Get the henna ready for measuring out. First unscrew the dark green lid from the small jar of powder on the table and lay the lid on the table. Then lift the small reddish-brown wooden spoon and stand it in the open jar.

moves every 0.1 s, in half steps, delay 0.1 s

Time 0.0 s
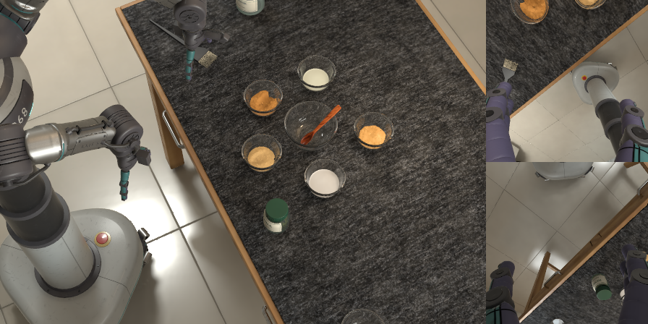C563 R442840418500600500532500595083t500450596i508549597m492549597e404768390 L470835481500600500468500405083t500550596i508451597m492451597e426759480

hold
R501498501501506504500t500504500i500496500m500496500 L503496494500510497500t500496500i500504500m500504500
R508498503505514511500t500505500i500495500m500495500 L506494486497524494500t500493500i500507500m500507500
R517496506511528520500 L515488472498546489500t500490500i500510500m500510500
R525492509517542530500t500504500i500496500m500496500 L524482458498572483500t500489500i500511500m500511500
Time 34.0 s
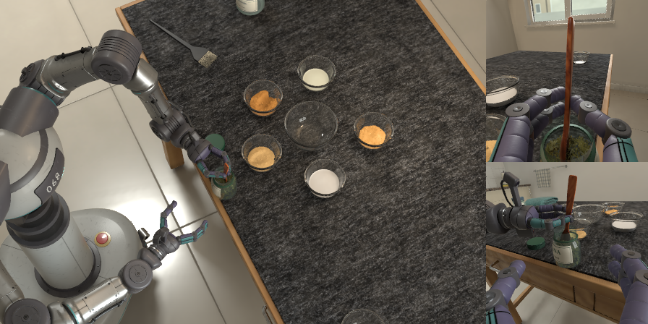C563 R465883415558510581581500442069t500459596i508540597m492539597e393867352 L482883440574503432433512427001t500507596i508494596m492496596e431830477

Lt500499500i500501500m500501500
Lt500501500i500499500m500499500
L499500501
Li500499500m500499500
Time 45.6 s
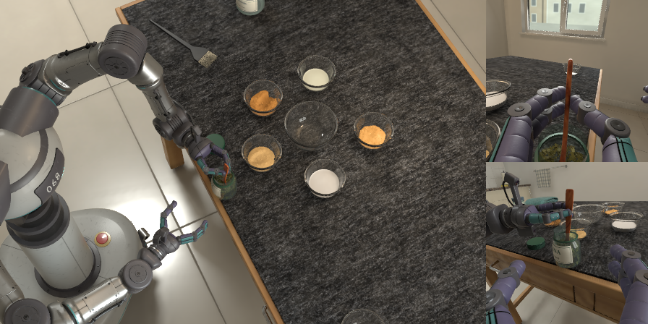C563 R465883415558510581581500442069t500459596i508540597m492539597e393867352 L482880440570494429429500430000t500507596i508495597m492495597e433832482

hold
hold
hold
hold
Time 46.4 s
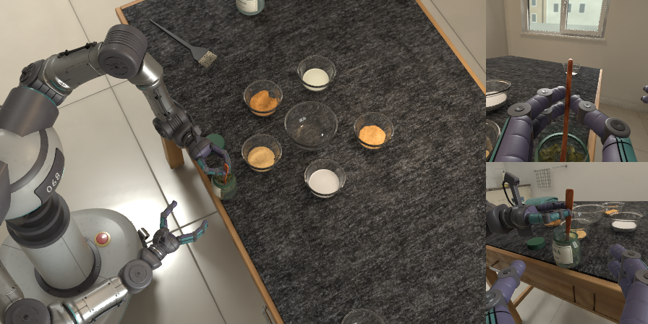C563 R465883415558510581581500442069t500459596i508540597m492539597e393867352 L482880440570494429429500430000t500507596i508495597m492495597e433832482

hold
hold
L500504500501500501500
L500508500
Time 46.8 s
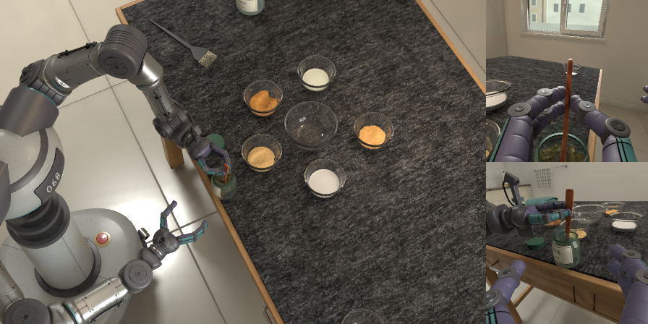C563 R465883415558510581581500442069t500459596i508540597m492539597e393867352 L482880440570495429429500430000t500507596i508495597m492495597e433832482

L500510500501500501500
L501510499t500495498i500503499m500503498
Lt500498500i500501500m500501500
Lt500501500i500499500m500499500
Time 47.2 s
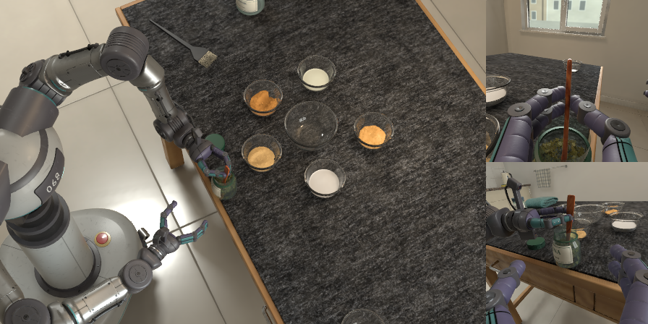C563 R465883415558510581581500442069t500459596i508540597m492539597e393867352 L483882440570496429429500430001t500507596i508494597m492495596e434833482

hold
Lt500501500m500499500
Lt500501500i500499500m500499500
Lt500503500i500497500m500497500
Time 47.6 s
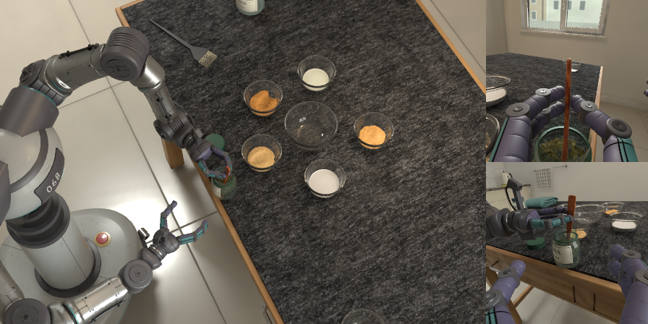C563 R465883415558510581581500442069t500459596i508540597m492539597e393867352 L483882440570496429429500430004t500508596i508493597m492494597e434833482

Lt500507500i500493500m500493500
Li500493500m500492500
hold
hold
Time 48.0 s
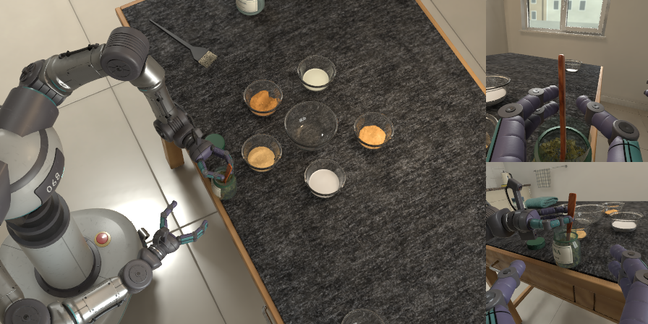C563 R465883415558510581581500442069t500459596i508540597m492539597e393867352 L483882440570496429429500430017t500514596i508487597m492487597e434833482

Lt500501500
hold
hold
hold
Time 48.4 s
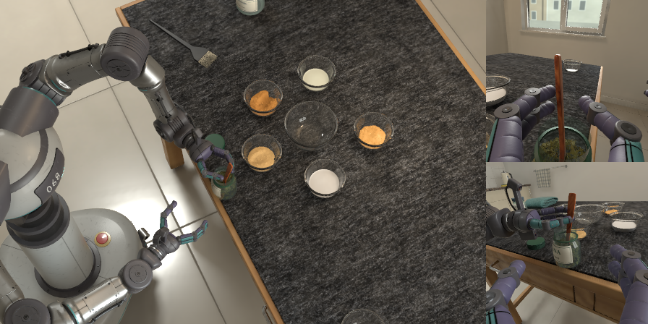C563 R465883415558510581581500442069t500459596i508540597m492539597e393867352 L483882440570496429429500430019t500515596i508486597m492485597e434833482

hold
hold
hold
hold
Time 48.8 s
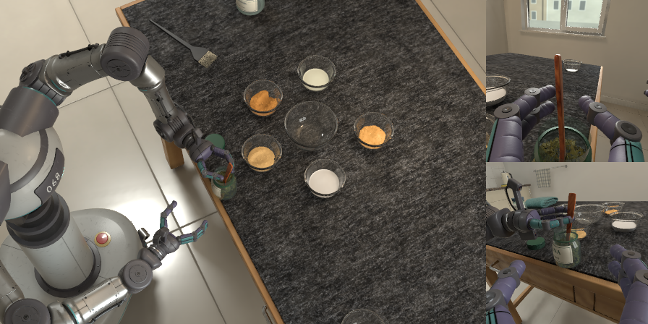C563 R465883415558510581581500442069t500459596i508540597m492539597e393867352 L483882440570496429429500430019t500515596i508486597m492485597e434833482

hold
hold
hold
hold
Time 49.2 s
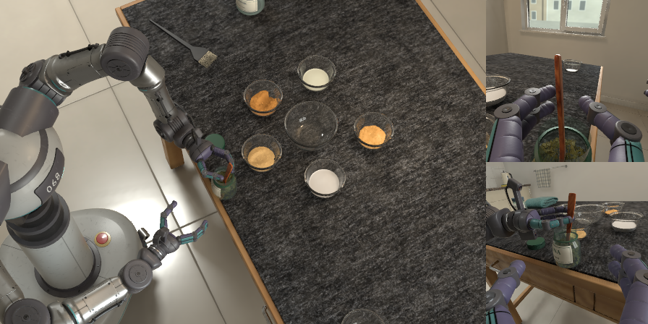C563 R465883415558510581581500442069t500459596i508540597m492539597e393867352 L483882440570496429429500430019t500515596i508486597m492485597e434833482

hold
hold
hold
hold
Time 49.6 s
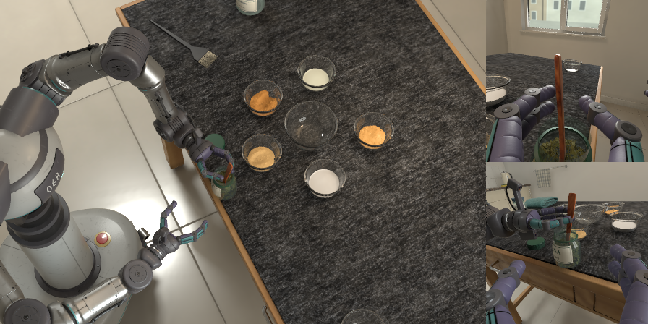C563 R465883415558510581581500442069t500459596i508540597m492539597e393867352 L483882440570496429429500430019t500515596i508486597m492485597e434833482

hold
hold
hold
hold
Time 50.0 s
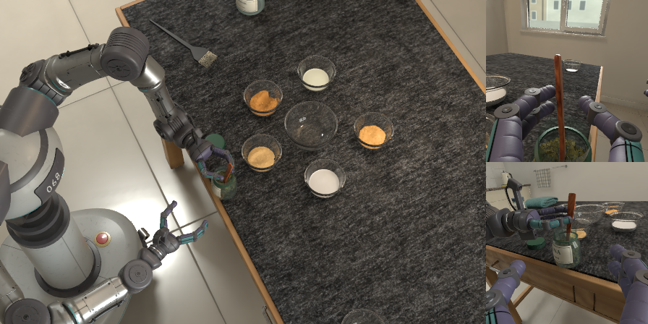C563 R465883415558510581581500442069t500459596i508540597m492539597e393867352 L483882440570496429429500430019t500515596i508486597m492485597e434833482

hold
hold
hold
hold
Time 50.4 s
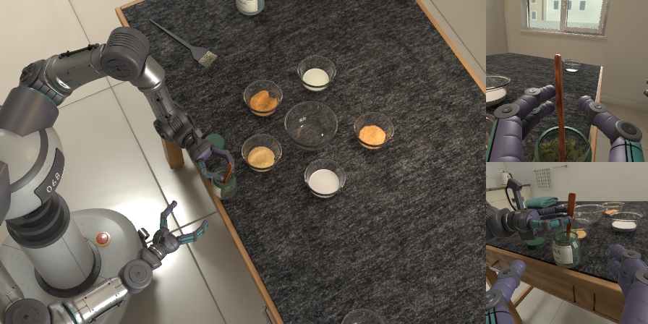C563 R465883415558510581581500442069t500459596i508540597m492539597e393867352 L483882440570496429429500430019t500515596i508486597m492485597e434833482

hold
hold
hold
hold
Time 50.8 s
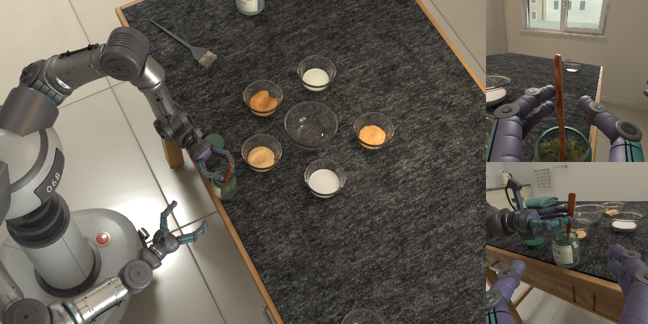C563 R465883415558510581581500442069t500459596i508540597m492539597e393867352 L483882440570496429429500430019t500515596i508486597m492485597e434833482

hold
hold
hold
hold
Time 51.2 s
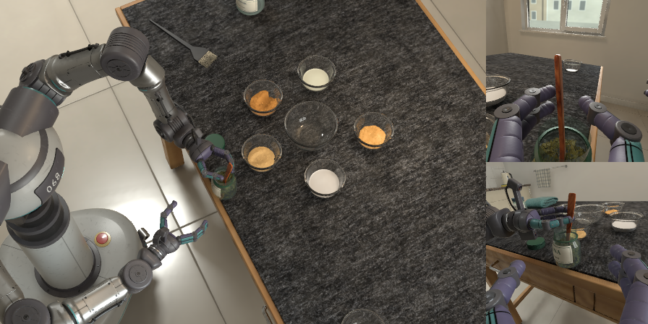C563 R465883415558510581581500442069t500459596i508540597m492539597e393867352 L483882440570496429429500430019t500515596i508486597m492485597e434833482

hold
hold
hold
hold
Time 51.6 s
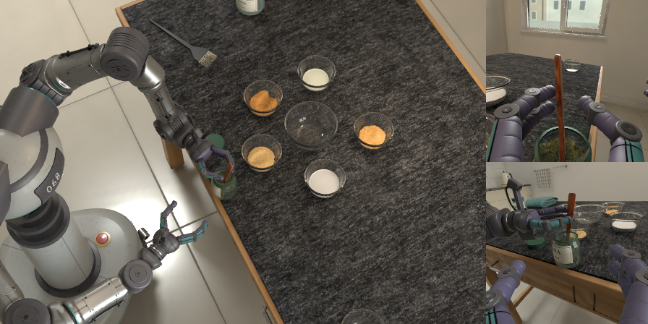C563 R465883415558510581581500442069t500459596i508540597m492539597e393867352 L483882440570496429429500430019t500515596i508486597m492485597e434833482

hold
L491496508501500501500t500503500i500497500m500498500
L482490519503500503500t500506500i500494500m500494500
L471480530507500507500t500509500i500491500m500491500
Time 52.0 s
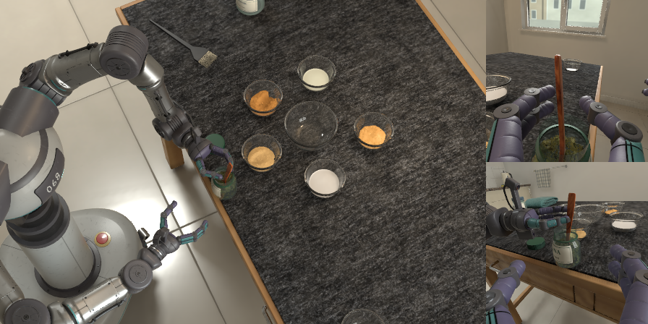C563 R465883415558510581581500442069t500459596i508540597m492539597e393867352 L481882442570497429428500430023t500518596i508483597m492483597e433831483

L464472537512500510500t500508500i500491500m500491500
L464462537518500516500m500494500e437438518
L469458532521500519500e425436513
L478464523518500516500e436452511
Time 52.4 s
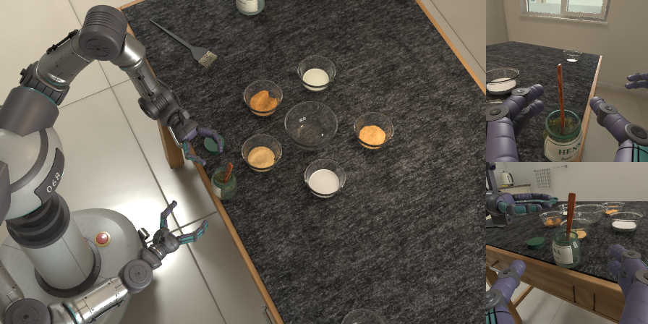C563 R465883415558510581581500442069t500459596i508540597m492539597e393867352 L473874449569513429428500430039t500525596i508475597m492475597e420819487

L488474514511500512500
L496488507
L499496501
hold
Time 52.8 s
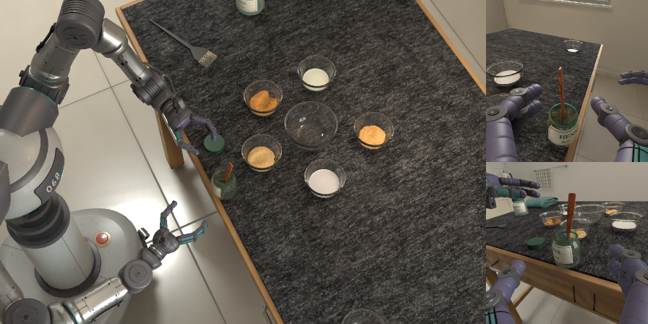C563 R465883415558510581581500442069t500459596i508540597m492539597e393867352 L472871451568520430428500430040t500526596i508475597m492475597e414815488

hold
hold
hold
hold
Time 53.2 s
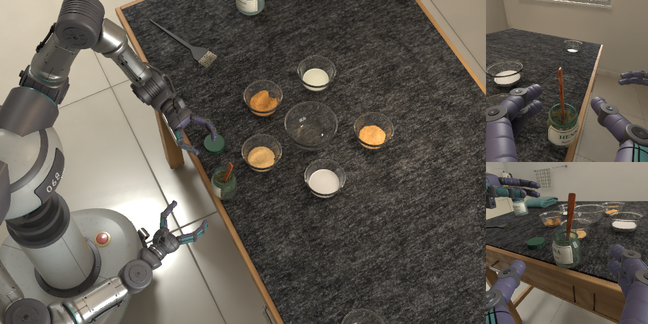C563 R465883415558510581581500442069t500459596i508540597m492539597e393867352 L472871451568520430428500430040t500526596i508475597m492475597e414815488

hold
hold
hold
hold
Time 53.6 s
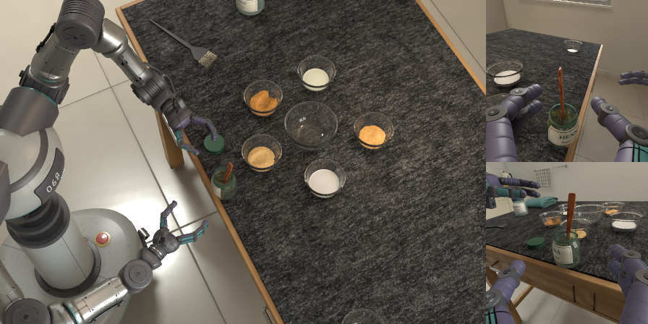C563 R465883415558510581581500442069t500459596i508540597m492539597e393867352 L472871451568520430428500430040t500526596i508475597m492475597e414815488

hold
hold
hold
hold
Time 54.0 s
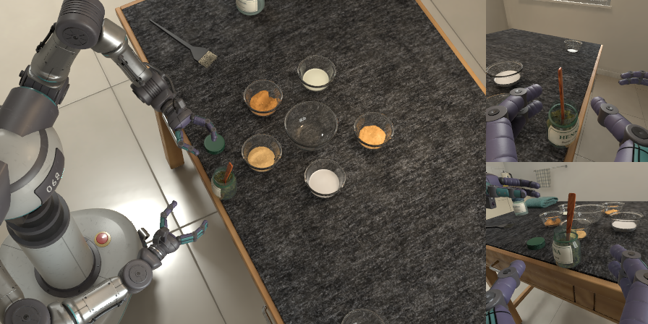C563 R465883415558510581581500442069t500459596i508540597m492539597e393867352 L472871451568520430428500430040t500526596i508475597m492475597e414815488

hold
hold
hold
hold
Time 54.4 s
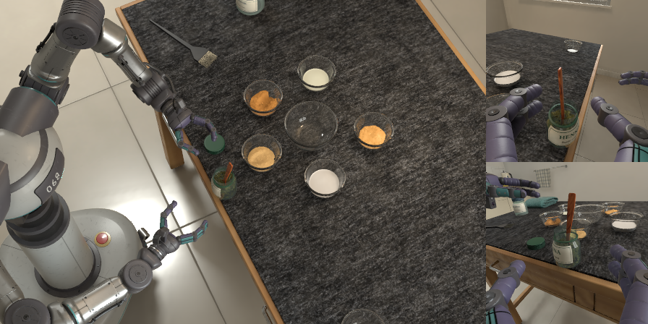C563 R465883415558510581581500442069t500459596i508540597m492539597e393867352 L472871451568520430428500430040t500526596i508475597m492475597e414815488

hold
hold
hold
hold
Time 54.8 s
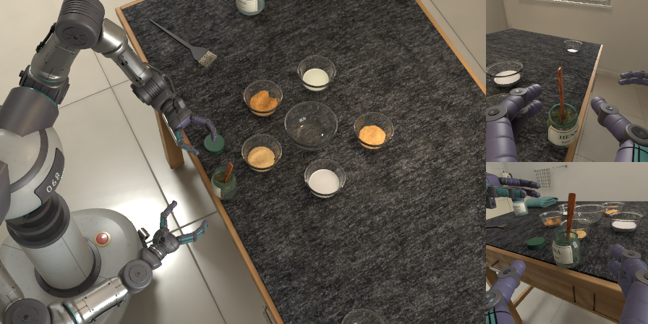C563 R465883415558510581581500442069t500459596i508540597m492539597e393867352 L472871451568520430428500430040t500526596i508475597m492475597e414815488

hold
hold
hold
hold
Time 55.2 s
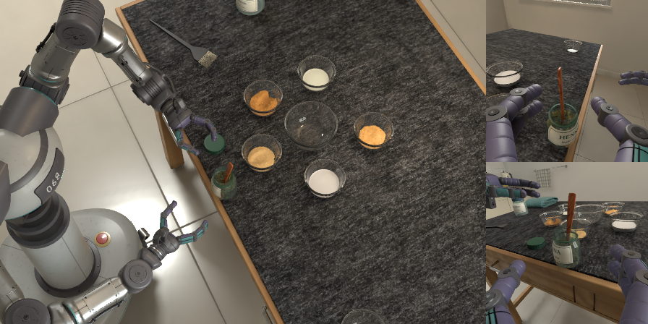C563 R465883415558510581581500442069t500459596i508540597m492539597e393867352 L472871451568520430428500430040t500526596i508475597m492475597e414815488

hold
hold
hold
hold
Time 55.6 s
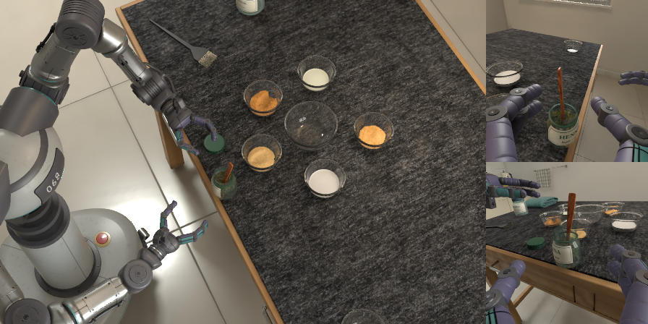C563 R465883415558510581581500442069t500459596i508540597m492539597e393867352 L472871451568520430428500430040t500526596i508475597m492475597e414815488

hold
hold
hold
hold
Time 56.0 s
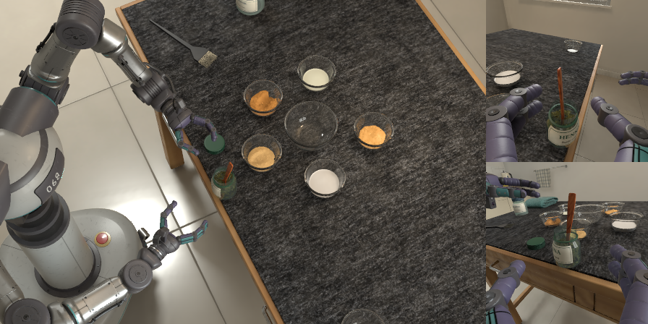C563 R465883415558510581581500442069t500459596i508540597m492539597e393867352 L472871451568520430428500430040t500526596i508475597m492475597e414815488

hold
hold
hold
hold
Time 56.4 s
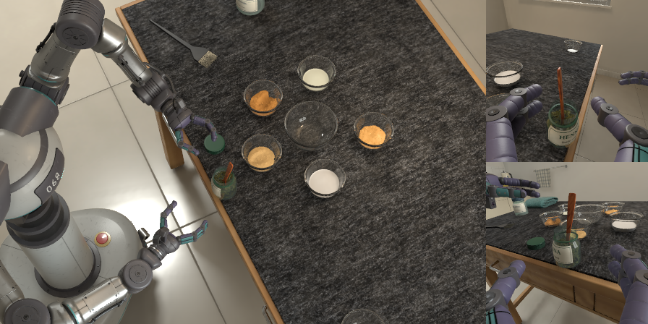C563 R465883415558510581581500442069t500459596i508540597m492539597e393867352 L472871451568520430428500430040t500526596i508475597m492475597e414815488

hold
hold
hold
hold
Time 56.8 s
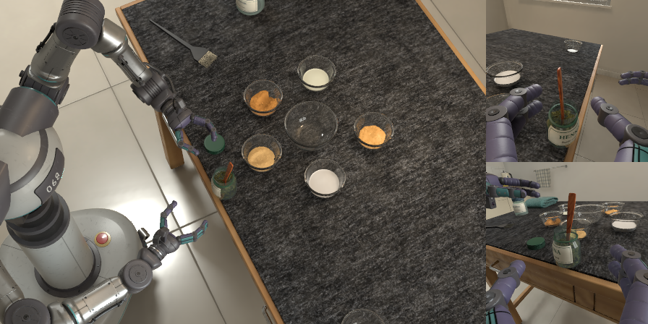C563 R465883415558510581581500442069t500459596i508540597m492539597e393867352 L472871451568520430428500430040t500526596i508475597m492475597e414815488

hold
hold
hold
hold
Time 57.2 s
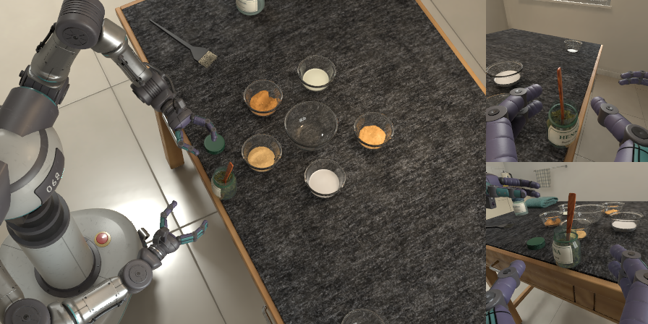C563 R465883415558510581581500442069t500459596i508540597m492539597e393867352 L472871451568520430428500430040t500526596i508475597m492475597e414815488

hold
hold
hold
hold
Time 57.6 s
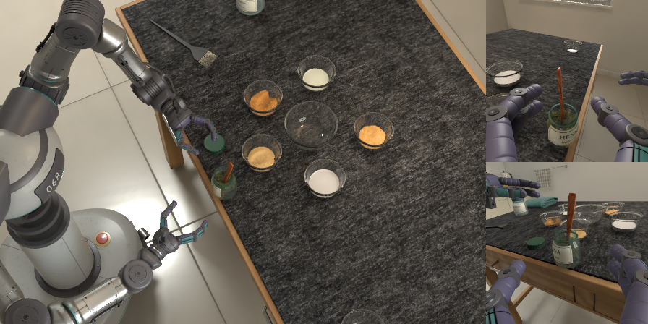C563 R465883415558510581581500442069t500459596i508540597m492539597e393867352 L472871451568520430428500430040t500526596i508475597m492475597e414815488

hold
hold
hold
hold
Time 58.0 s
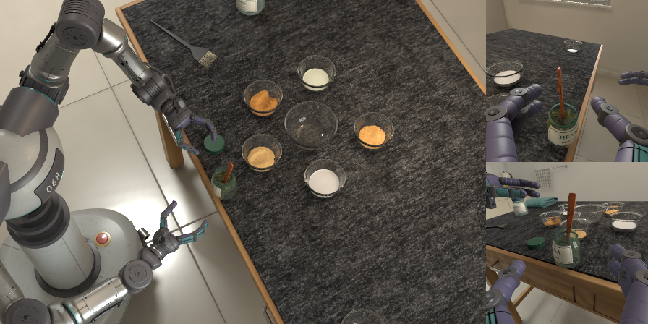C563 R465883415558510581581500442069t500459596i508540597m492539597e393867352 L472871451568520430428500430040t500526596i508475597m492475597e414815488

hold
hold
hold
hold
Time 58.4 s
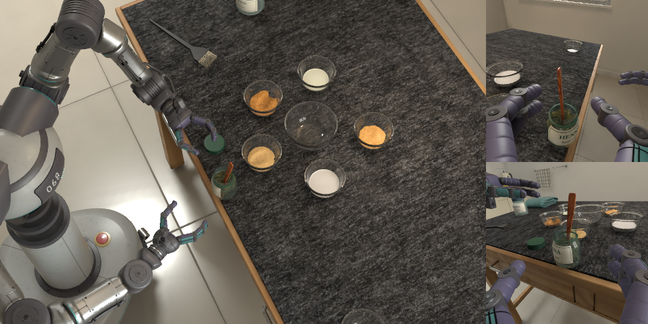C563 R465883415558510581581500442069t500459596i508540597m492539597e393867352 L472871451568520430428500430040t500526596i508475597m492475597e414815488

hold
hold
hold
hold
